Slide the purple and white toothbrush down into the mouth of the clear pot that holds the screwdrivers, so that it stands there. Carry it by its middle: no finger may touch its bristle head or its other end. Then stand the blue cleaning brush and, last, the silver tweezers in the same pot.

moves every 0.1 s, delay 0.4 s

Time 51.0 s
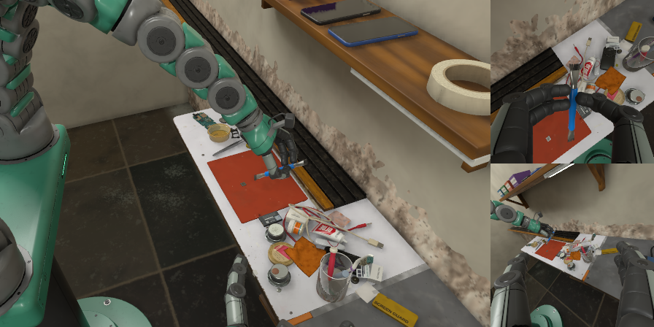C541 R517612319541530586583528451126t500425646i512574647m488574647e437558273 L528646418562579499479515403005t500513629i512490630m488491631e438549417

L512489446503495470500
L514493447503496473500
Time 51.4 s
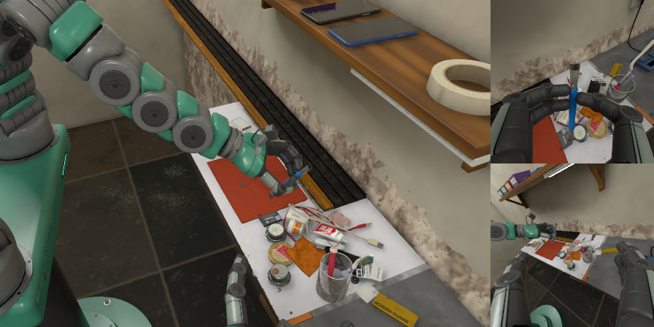C541 R517612319541530586583528451126t500425646i512574647m488574647e437558273 L531637400587549504492521403005t500513629i512490630m488491631e428555400

L523506454
L523510462500500496500
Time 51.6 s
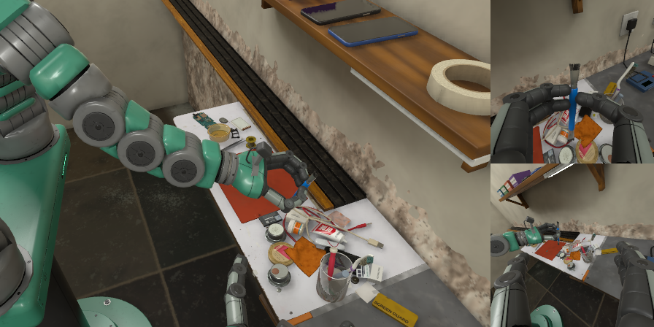C541 R517612319541530586583528451126t500425646i512574647m488574647e437558273 L533633389595529508501524403005t500513629i512490630m488491631e426564388

L519511473
L513507483
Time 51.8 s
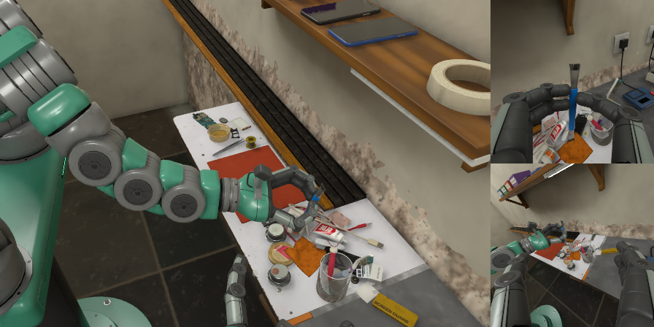C541 R517612319541530586583528451126t500425646i512574647m488574647e437558273 L537632378598514511508525403005t500513629i512490630m488491631e429574379

L508505491
L504503495
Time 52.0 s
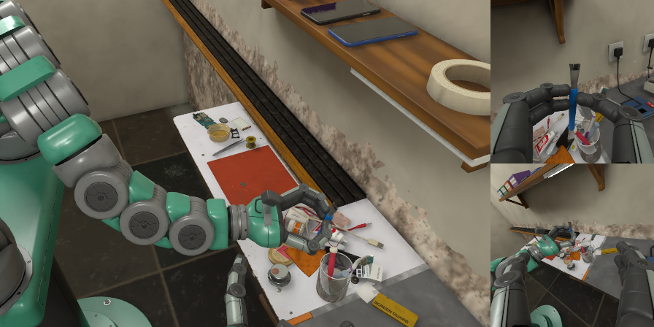C541 R517612319541530586583528451126t500425646i512574647m488574647e437558273 L542632368599506513512525404005t500513629i512490630m488491631e434580374

L502501498500501500500
hold
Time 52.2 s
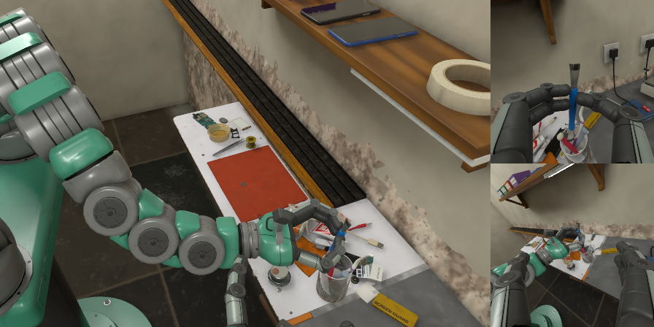C541 R517612319541530586583528451126t500425646i512574647m488574647e437558273 L545634362599505514512525404005t500513629i512490630m488491631e437585372

hold
hold
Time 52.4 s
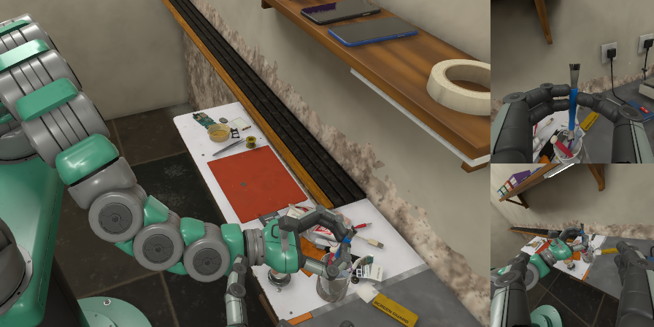C541 R517612319541530586583528451126t500425646i512574647m488574647e437558273 L547635360599505513512525404005t500513629i512490630m488491631e439587371

L501508503498501500500
L501516505496500500500
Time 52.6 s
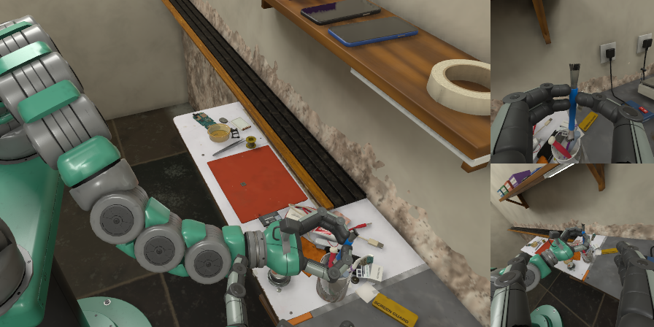C541 R517612319541530586583528451126t500425646i512574647m488574647e437558273 L547636359599505513511525404005t500513629i512490630m488491631e439587371

L499520505497500500500
L498521504
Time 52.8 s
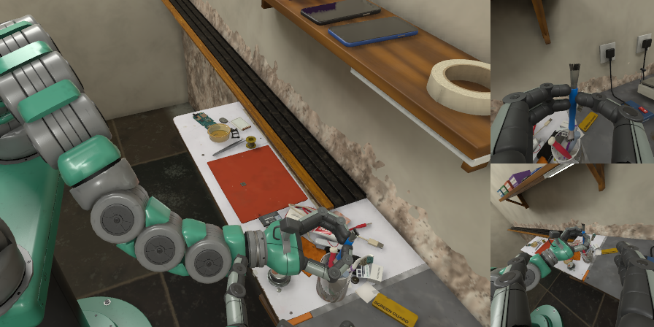C541 R517612319541530586583528451126t500425646i512574647m488574647e437558273 L548636359599505513511525404005t500513629i512490630m488491631e439587371

L498522504
L499523504
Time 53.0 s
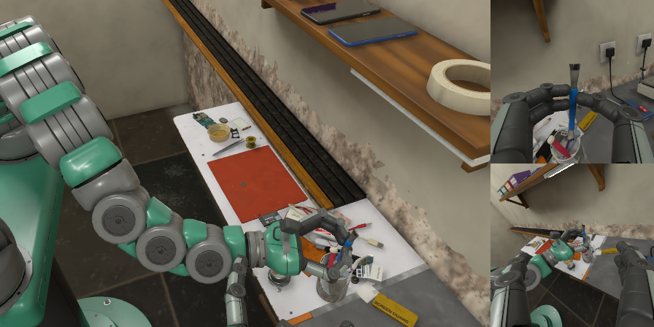C541 R517612319541530586583528451126t500425646i512574647m488574647e437558273 L548638361599505512511523403005t500513629i512490630m488491631e440588372

L499524504
L498523503
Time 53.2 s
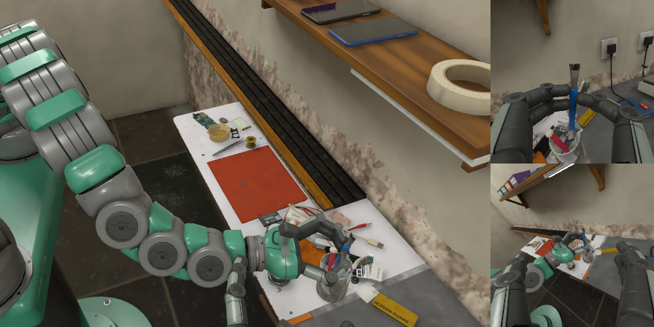C541 R517612319541530586583528451126t500425646i512574647m488574647e437558273 L547643361599506512511521403005t500513629i512490630m488491631e440591372

L498520503
L499516503
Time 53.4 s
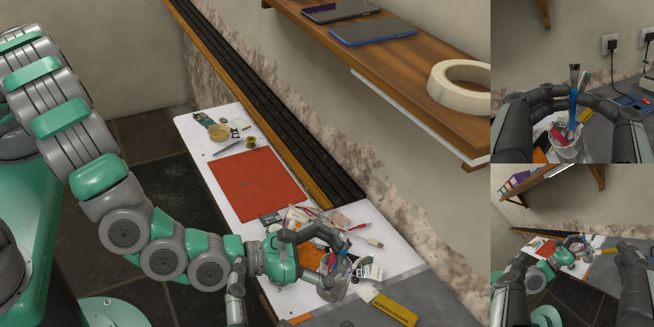C541 R517612319541530586583528451126t500425646i512574647m488574647e437558273 L547647362599505512511521403005t500513629i512490630m488491631e441594371

L499513502
L499510502
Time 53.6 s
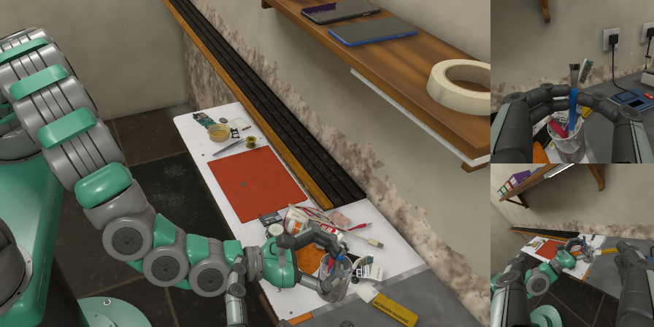C541 R517612319541530586583528451126t500425646i512574647m488574647e437558273 L547652363599505512511521403005t500513629i512490630m488491631e442598371

L499506501
hold
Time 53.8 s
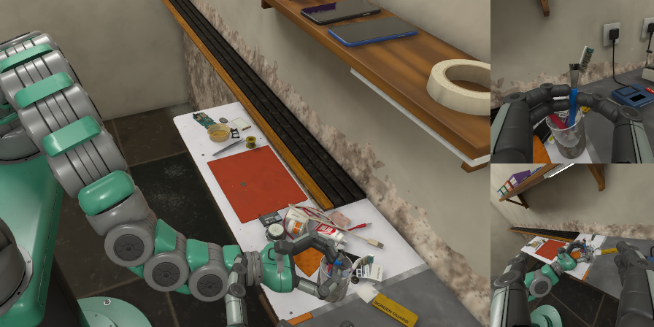C541 R517612319541530586583528451126t500425646i512574647m488574647e437558273 L546657364599506512511521403005t500513629i512490630m488491631e442601371

L500501500
hold
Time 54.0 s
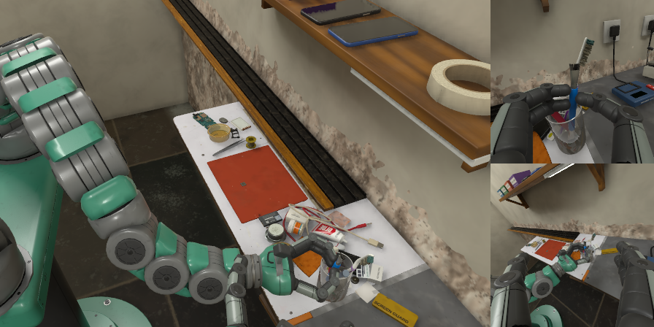C541 R517612319541530586583528451126t500425646i512574647m488574647e437558273 L546659364599506512510521403005t500513630i512490630m488491631e443604371

Lt500496498i500503498m500504498
Lt500499499i500501499m500501499
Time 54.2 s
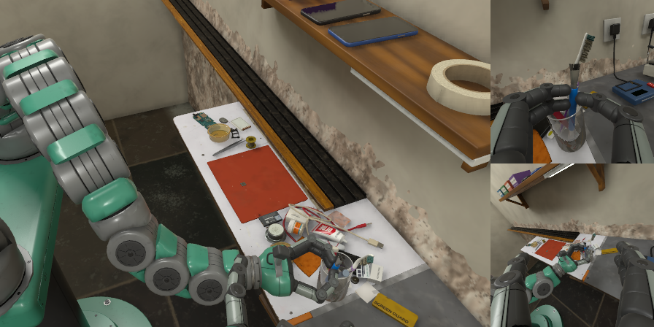C541 R517612319541530586583528451126t500425646i512574647m488574647e437558273 L546660364599505512510521403005t500513630i512490630m488491631e443605371

Lt500501500i500499500m500499500
Lt500502500i500498500m500498500
Lt500502500i500498500m500498500
Lt500503500i500497500m500497500
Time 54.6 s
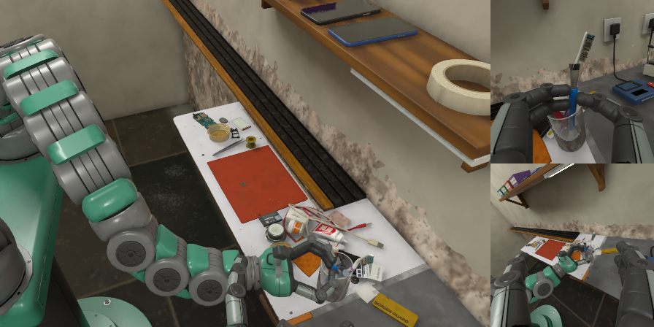C541 R517612319541530586583528451126t500425646i512574647m488574647e437558273 L546660364599505512510521403005t500513630i512490630m488491631e443605371

Lt500506500i500494500m500493500
Lt500507500i500491500m500490500
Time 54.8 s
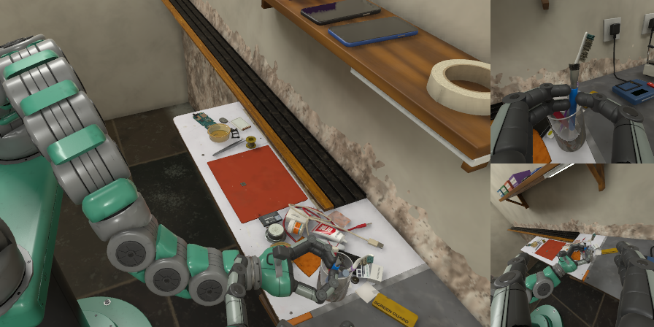C541 R517612319541530586583528451126t500425646i512574647m488574647e437558273 L546660364599506512510521403006t500513630i512490630m488490631e443605371

Lm500492500
hold
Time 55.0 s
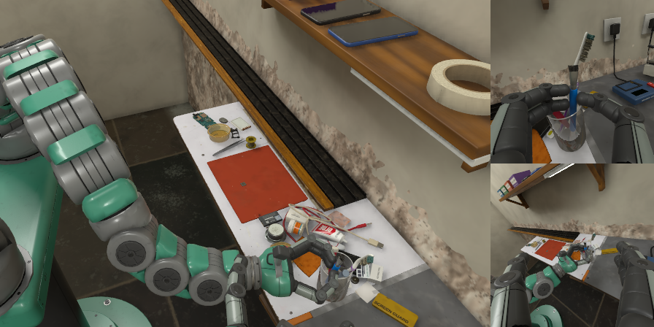C541 R517612319541530586583528451126t500425646i512574647m488574647e437558273 L546660364599506512511521403008t500515630i512489630m488489631e443605371

hold
hold
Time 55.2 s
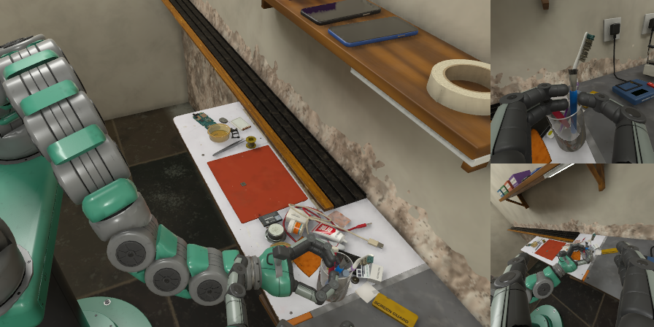C541 R517612319541530586583528451126t500425646i512574647m488574647e437558273 L546660364599506512511521403013t500517630i512487630m488487631e443605371

hold
hold
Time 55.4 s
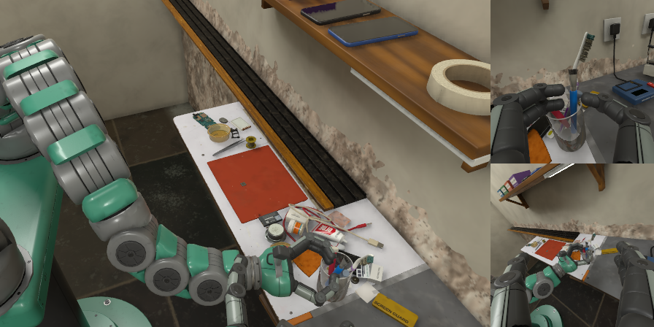C541 R517612319541530586583528451126t500425646i512574647m488574647e437558273 L546660364599506512511521403023t500521630i512481630m488481631e443605371

L495497505500502502500t500496500i500502500m500503500
L490495510499505504500t500495500i500505500m500505500
L488493515499507506500
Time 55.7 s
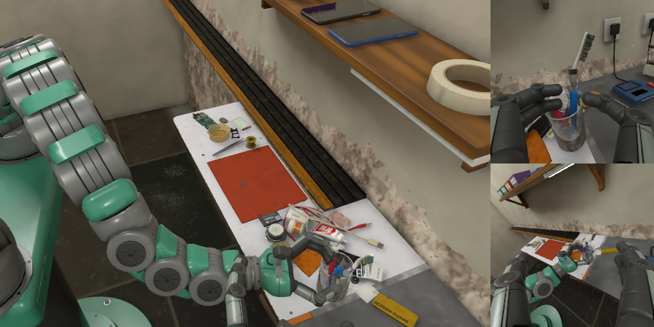C541 R517612319541530586583528451126t500425646i512574647m488574647e437558273 L546660364599506512511521403026t500522630i512479630m488479631e443605371

L485494519500509508500t500498499i500501500m500501499
L483494526500513511500t500500499i500501500m500501500e481469523
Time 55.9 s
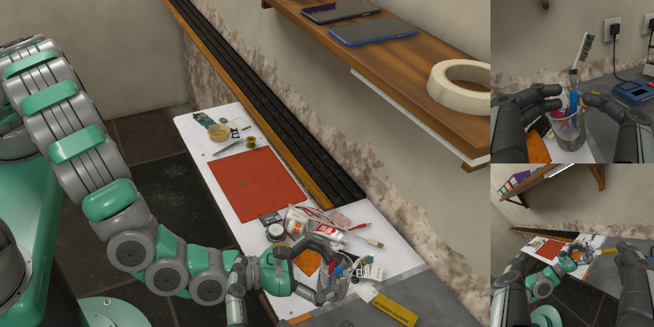C541 R517612319541530586583528451126t500425646i512574647m488574647e437558273 L546660365599506512510521403026t500522630i512479630m488479631e443605371

L480495532501516513500m500501500e482467530
L479497535502516514500t500499499i500503499m500503499e484471531
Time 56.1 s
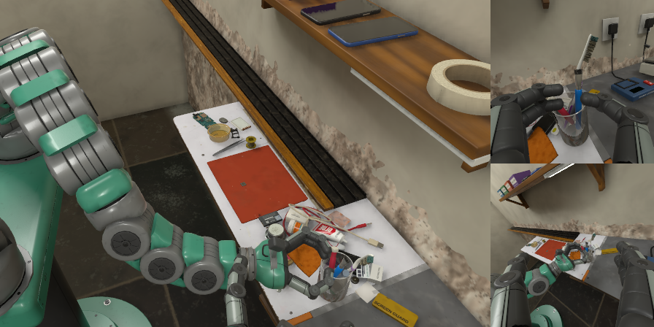C541 R517612319541530586583528451126t500425646i512574647m488574647e437558273 L543659367599509507505521402020t500519630i512482630m488482631e441601373

L481499533503515514500t500500501i500501500m500501500e490476531
L484499532504515514500t500497499i500502499m500502499e499476534
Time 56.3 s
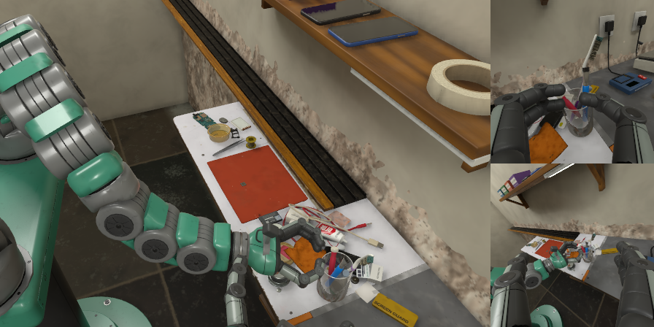C541 R517612319541530586583528451126t500425646i512574647m488574647e437558273 L540658371599515499496521402017t500518629i512483630m488483630e437596376

L484499532504516513500t500500501i500500501m500499501e509472541
L483502532504517513500e515471546
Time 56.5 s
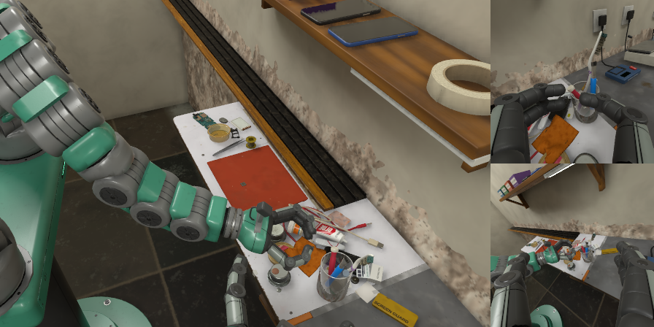C541 R517612319541530586583528451126t500425646i512574647m488574647e437558273 L535657378596525487481520404017t500518629i512483630m488484630e433589382

L483501531505518513500e515475546
L483502531506519513500e515478546
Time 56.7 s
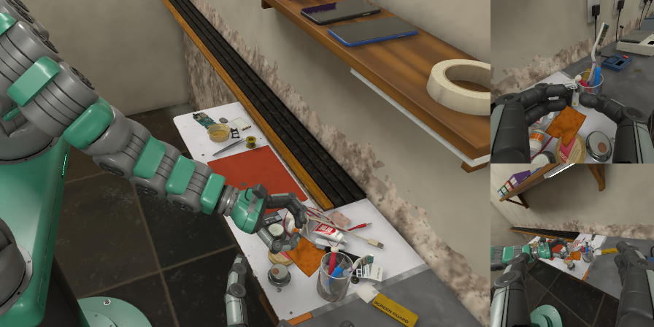C541 R517612319541530586583528451126t500425646i512574647m488574647e437558273 L531657385591534477469520407016t500518629i512484630m488485630e431584389

L482503533507520512500e518478549
L483502535508521512500e520479550
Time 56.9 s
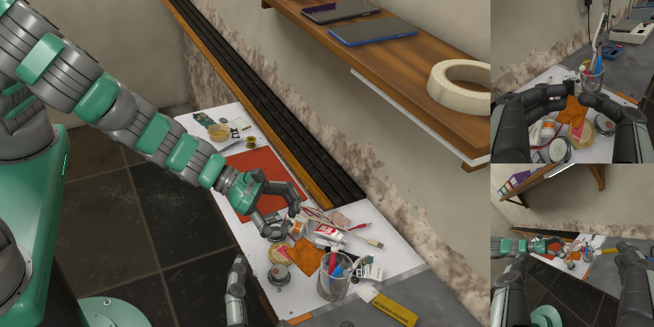C541 R517612319541530586583528451126t500425646i512574647m488574647e437558273 L528657392584543468456519412015t500517629i512485630m488485630e432579397

L482503536509523512500e520483549
L481505537510524512500e522483550
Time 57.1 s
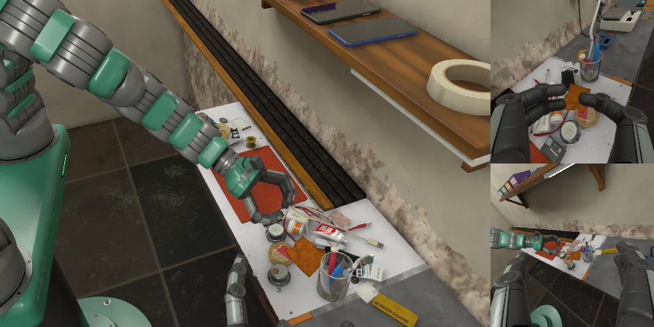C541 R517612319541530586583528451126t500425646i512574647m488574647e437558273 L524657398575552459444518419016t500517629i512484631m488484631e435573406

L481506540512525511500e523482551
L481505543514526509500e521486546
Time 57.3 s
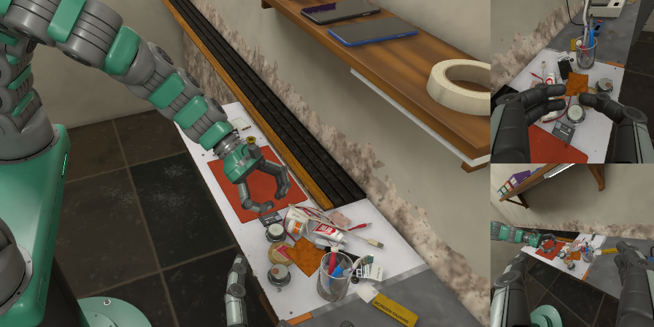C541 R517612319541530586583528451126t500425646i512574647m488574647e437558273 L520658406564560453431517429016t500517629i512484631m488484631e438569416

L481505545515528508500e515495534
L479507546515529507500
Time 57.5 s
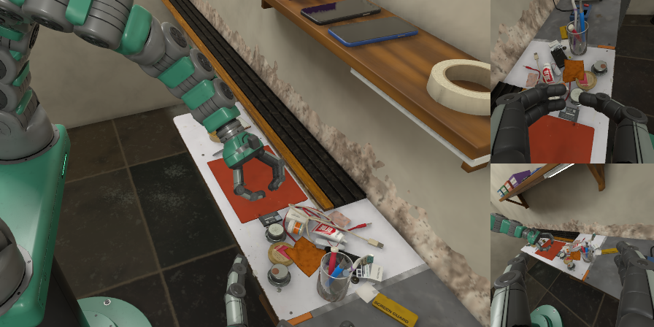C541 R517612319541530586583528451126t500425646i512574647m488574647e437558273 L515659413550569448419515443016t500517629i512484631m488484631e442565426

L478509546516528506500e508505519
L478510544516528504500e507502515
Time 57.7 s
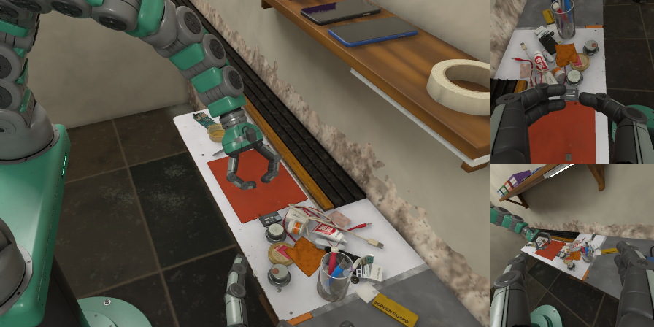C541 R517612319541530586583528451126t500425646i512574647m488574647e437558273 L511661422535577447409514460016t500517629i512484631m488484631e447561437

L479511544516529502500e506500511
L479512544516529500500e503500505
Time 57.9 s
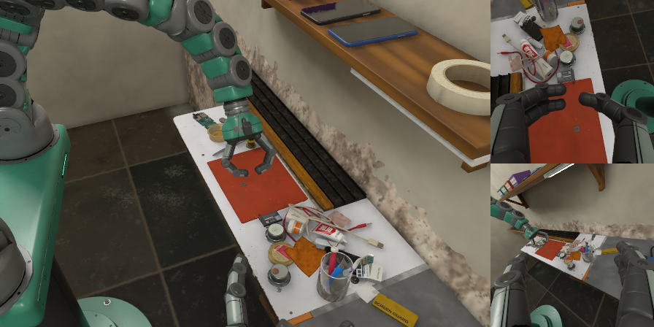C541 R517612319541530586583528451126t500425646i512574647m488574647e437558273 L506662432520585451402512482016t500517629i512484631m488484631e450560444

L479513544515529498500e498503497
L478514544515530496500e495504493
